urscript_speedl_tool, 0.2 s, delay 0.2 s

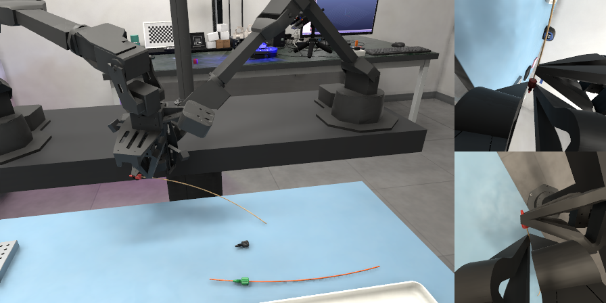R -145 280 494, -4 98 21, 12 -20 97, 1. L -175 286 509, -37 23 -90, 4 -97 -26, 9. Camera 365, -1 44 90, 100 3 0

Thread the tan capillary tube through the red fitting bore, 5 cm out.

speedl(in_tool([0.001, 0.000, -0.002, 0.00, 0.01, 0.00]), a=5) # right
rq_move(251) # right
speedl(in_tool([0.003, 0.002, 0.000, 0.00, 0.01, 0.01]), a=5) # left
rq_move(238) # left
